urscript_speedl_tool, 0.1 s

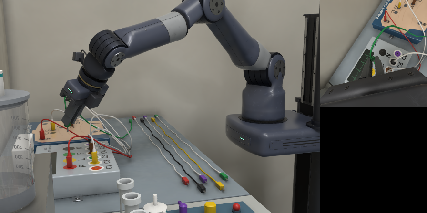R -235 225 981, -52 80 31, 53 1 85, 11. Base. Camera 1237, 0 20 98, 100 2 0

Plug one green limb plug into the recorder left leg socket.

speedl(in_tool([-0.074, 0.004, 0.095, 0.00, 0.00, 0.00]), a=5)
rq_move(255)
set_base([0.000, 0.000, 0.00])
